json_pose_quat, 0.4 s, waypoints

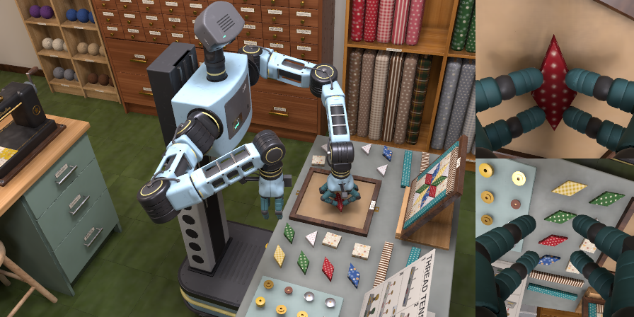R 350 -337 262, 0 0 -100, -27 96 0, 30, tips 19 -23 131, 19 23 131, -19 23 131, -19 -23 131. L 472 -48 39, 0 0 -100, -93 -37 0, 15, tips 19 15 109, 19 -16 110, -19 -16 110, -19 15 110. Base. Camera 704 -1212 1250, -35 68 -64, 92 38 -10
{"right": {"position": [0.350, -0.337, 0.262], "rotation": [0.000, -0.134, 0.991, 0.002], "gripper": 0.030, "thumb": [0.019, -0.023, 0.131], "index": [0.019, 0.023, 0.131], "middle": [-0.019, 0.023, 0.131], "ring": [-0.019, -0.023, 0.131]}, "left": {"position": [0.472, -0.048, 0.039], "rotation": [0.000, -0.828, 0.561, 0.002], "gripper": 0.015, "thumb": [0.019, 0.015, 0.109], "index": [0.019, -0.016, 0.110], "middle": [-0.019, -0.016, 0.110], "ring": [-0.019, 0.015, 0.110]}, "base": [0.000, 0.000, 0.000]}

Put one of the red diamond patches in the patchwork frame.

{"right": {"thumb": [0.019, -0.024, 0.132]}, "left": {"position": [0.472, -0.049, 0.035], "rotation": [0.001, -0.828, 0.561, 0.001], "gripper": 0.000, "thumb": [0.019, 0.010, 0.106], "index": [0.019, -0.008, 0.105], "middle": [-0.019, -0.008, 0.105], "ring": [-0.019, 0.008, 0.105]}}
